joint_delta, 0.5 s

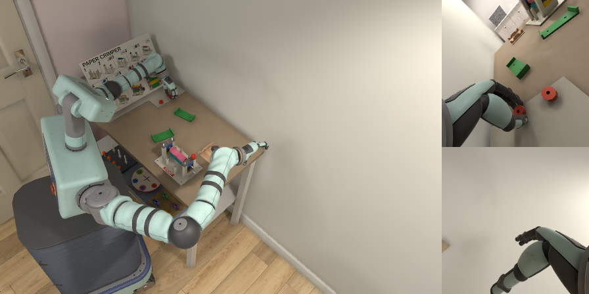R joints 107 81 -83 105 -140 50 -130, 648 -238 313, 47 7 -88, 87 13 48, 81, tips 13 -10 103, 18 89 104, 3 90 105. L joints 50 49 4 45 108 -109 -42, 582 459 20, 0 0 -100, -51 86 0, 17, tips 13 -23 104, 20 -52 106, 5 -54 106. Torso joints 195. Base. Camera 81 -863 1363, 34 52 -78, 89 -45 9

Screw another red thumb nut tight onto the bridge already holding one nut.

R500500500500500500500500i500500500 L493510498554524477558486t501491498i499504498m500505499 B500500500
